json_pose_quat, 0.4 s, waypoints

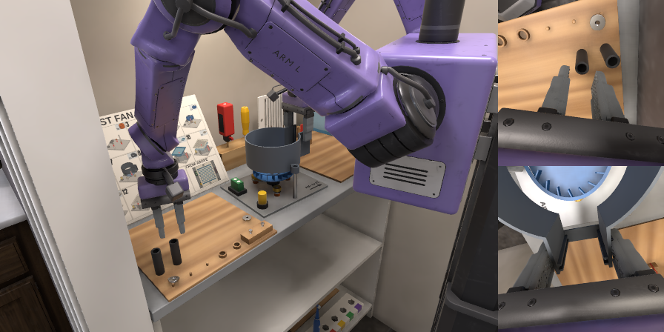R 402 -182 155, 0 0 -100, 94 -35 0, 70. L 458 317 100, -1 0 -100, 62 78 0, 31. Base. Camera -16 702 522, 51 -74 -44, -84 -55 -5
{"right": {"position": [0.402, -0.182, 0.155], "rotation": [0.000, -0.821, -0.571, 0.002], "gripper": 0.070}, "left": {"position": [0.458, 0.317, 0.100], "rotation": [0.004, -0.330, -0.944, -0.001], "gripper": 0.031}, "base": [0.000, 0.000, 0.000]}

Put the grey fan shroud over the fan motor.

{"right": {"position": [0.402, -0.182, 0.149], "rotation": [0.001, -0.821, -0.571, 0.001], "gripper": 0.060}, "left": {"position": [0.457, 0.317, 0.100]}}
